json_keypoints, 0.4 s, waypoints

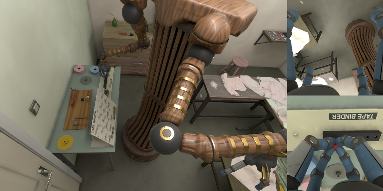R 99 -615 77, 0 -1 -100, 100 3 0, 7, tips 0 -13 178, 13 0 178, 0 13 178, -13 0 178. L 218 690 601, 0 0 -100, 94 -34 0, 195, tips 0 110 179, 110 0 179, 0 -110 179, -110 0 179. Base. Camera 734 451 1339, -48 -38 -79, -71 70 10
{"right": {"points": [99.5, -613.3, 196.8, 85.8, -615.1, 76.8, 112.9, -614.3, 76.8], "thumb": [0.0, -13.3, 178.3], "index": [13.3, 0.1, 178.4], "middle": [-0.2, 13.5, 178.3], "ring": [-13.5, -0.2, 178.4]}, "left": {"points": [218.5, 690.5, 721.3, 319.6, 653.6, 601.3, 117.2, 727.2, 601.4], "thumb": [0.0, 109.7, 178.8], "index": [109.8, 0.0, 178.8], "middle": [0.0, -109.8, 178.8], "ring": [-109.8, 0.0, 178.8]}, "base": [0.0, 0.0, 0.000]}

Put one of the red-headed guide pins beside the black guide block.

{"right": {"points": [99.0, -614.4, 199.0, 83.3, -614.6, 79.0, 114.9, -613.9, 79.0], "thumb": [0.0, -16.1, 178.5], "index": [16.5, 0.3, 178.5], "middle": [-0.1, 16.0, 178.2], "ring": [-16.1, -0.3, 178.5]}, "left": {"points": [218.3, 690.3, 721.4, 319.4, 653.5, 601.4, 117.0, 727.1, 601.5]}, "base": [0.2, -0.1, 0.000]}
